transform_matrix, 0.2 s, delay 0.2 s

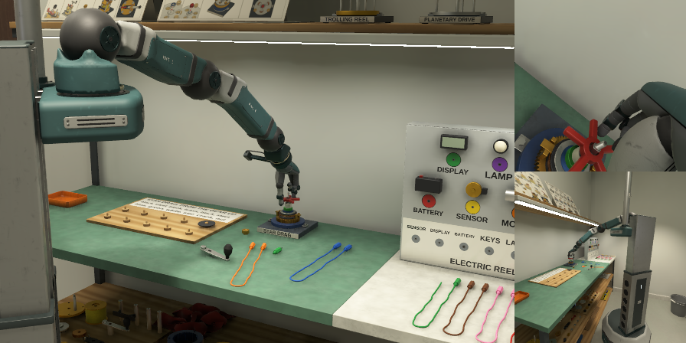R 627 486 922, 2 1 -100, 77 64 2, 36, tips 15 11 124, 15 82 125, 6 44 74. Base. Camera 19 -1325 1462, 26 94 -23, 96 -27 0
matrix: -0.637 0.770 0.018 0.627 0.771 0.637 0.012 0.486 -0.002 0.021 -1.000 0.922; gripper: 0.036; thumb: 0.015 0.011 0.124; index: 0.015 0.082 0.125; middle: 0.006 0.044 0.074
base: 0.000 0.000 0.000

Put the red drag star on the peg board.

matrix: -0.637 0.770 0.018 0.633 0.771 0.637 0.013 0.487 -0.001 0.022 -1.000 0.922; gripper: 0.028; thumb: 0.015 0.017 0.124; index: 0.015 0.074 0.125; middle: 0.006 0.044 0.073
